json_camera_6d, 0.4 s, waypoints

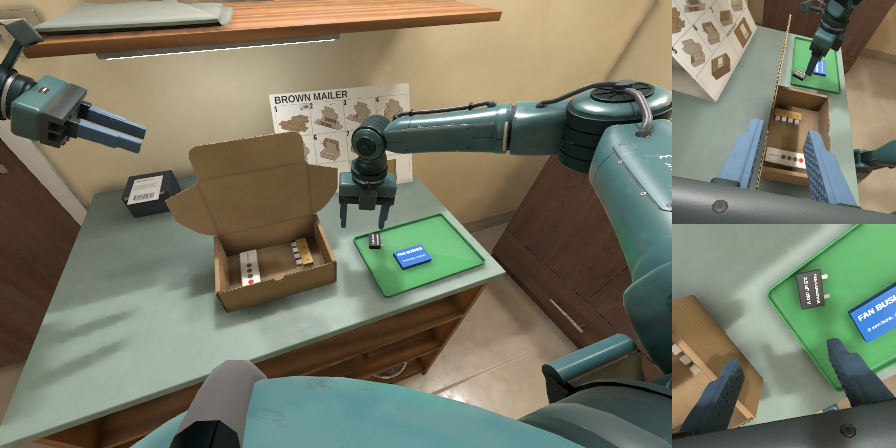R 60 -4 635, -2 70 72, 100 4 -1, 74. L -326 -140 454, 78 22 58, 31 67 -67, 37. Base. Head -18 45. Camera 564, 0 -71 -71
{"right": {"position": [0.060, -0.004, 0.635], "rotation": [0.033, -0.714, 0.699, 0.999, 0.038, -0.008], "gripper": 0.074}, "left": {"position": [-0.326, -0.140, 0.454], "rotation": [0.544, -0.703, -0.458, 0.307, 0.675, -0.671], "gripper": 0.037}, "base": [0.000, 0.000, 0.000], "head": [-0.316, 0.785]}

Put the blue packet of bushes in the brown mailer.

{"right": {"position": [0.126, 0.018, 0.636], "rotation": [0.708, -0.497, 0.502, 0.706, 0.512, -0.489], "gripper": 0.074}, "left": {"position": [-0.326, -0.140, 0.454], "rotation": [0.544, -0.703, -0.458, 0.307, 0.675, -0.671], "gripper": 0.037}, "base": [0.000, 0.000, 0.000], "head": [-0.313, 0.785]}
